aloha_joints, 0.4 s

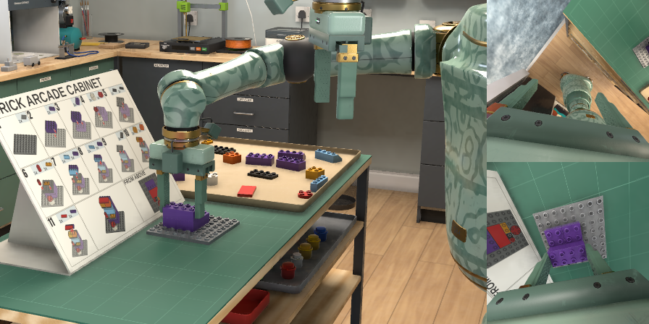R joints 95 19 -97 58 -119 97 133, 622 -158 43, 0 0 -100, -83 55 0, 62. L joints 142 44 -110 104 160 -116 94, 446 217 307, 0 0 -100, 0 -100 0, 110. Torso joints 290. Base. Camera 725 1258 499, -15 -96 -25, -99 15 1
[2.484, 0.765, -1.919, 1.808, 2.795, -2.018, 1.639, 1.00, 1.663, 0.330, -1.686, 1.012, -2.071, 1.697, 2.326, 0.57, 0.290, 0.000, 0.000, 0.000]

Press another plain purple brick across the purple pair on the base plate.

[2.483, 0.765, -1.919, 1.808, 2.795, -2.018, 1.639, 1.00, 1.664, 0.330, -1.691, 1.018, -2.077, 1.697, 2.332, 0.70, 0.290, 0.000, 0.000, 0.000]
